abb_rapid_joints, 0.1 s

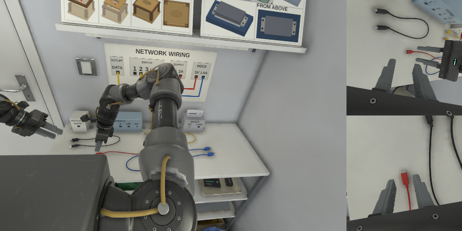R joints 102 8 -122 91 -39 17 -102, 529 -4 59, -6 34 -94, 99 17 -1, 31. L joints 114 43 -124 124 -29 -5 -8, 505 141 156, 28 -55 -79, 0 -82 58, 31. Torso joints 685. Base. Camera -46 -238 654, 81 -15 -57, -11 -99 11
T_ROB_R: MoveAbsJ [102.5,8.3,-122.3,91.1,-39.5,17.3,-102.1], vmax, fine, tool0;
T_ROB_R: g_MoveTo 31.0;
T_ROB_L: MoveAbsJ [113.6,42.9,-124.1,124.1,-29.1,-4.7,-7.5], vmax, fine, tool0;
T_ROB_L: g_MoveTo 31.2;
Set_torso [684.7];
Set_base [0.0,0.0,0.0];

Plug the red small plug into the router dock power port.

T_ROB_R: MoveAbsJ [100.2,7.8,-123.1,90.0,-38.6,15.8,-103.0], vmax, fine, tool0;
T_ROB_L: MoveAbsJ [113.6,42.8,-124.1,124.0,-29.1,-4.6,-7.6], vmax, fine, tool0;
Set_base [-0.1,0.0,0.0];
